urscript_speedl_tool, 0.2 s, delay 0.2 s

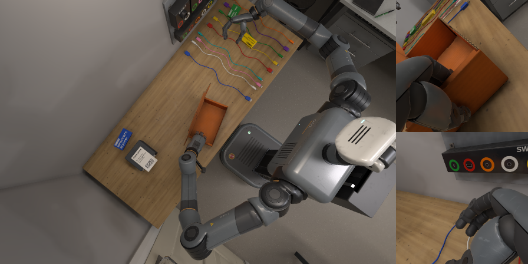R 171 1097 556, -28 62 -73, -93 0 36, 45, tips 16 16 123, 26 78 124, 6 78 124, -15 78 121. L 5 1216 42, -7 99 9, -49 4 -87, 6, tips 17 -46 122, 26 -70 124, 6 -68 124, -14 -66 121. Base. Camera 2068, 0 100 8, 100 0 0

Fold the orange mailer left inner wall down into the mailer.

speedl(in_tool([-0.010, -0.014, -0.012, -0.02, -0.01, 0.03]), a=5) # right
rq_move(132) # right
set_thumb([0.000, 0.000, 0.000]) # right
set_index([0.000, 0.000, 0.000]) # right
set_middle([0.000, 0.000, 0.000]) # right
set_ring([0.000, 0.000, 0.000]) # right
speedl(in_tool([-0.003, -0.021, 0.001, 0.00, 0.00, 0.05]), a=5) # left
rq_move(255) # left
set_thumb([0.000, 0.000, 0.000]) # left
set_index([0.000, 0.000, 0.000]) # left
set_middle([0.000, 0.000, 0.000]) # left
set_ring([0.000, 0.000, 0.000]) # left
set_base([0.000, 0.000, 0.02])
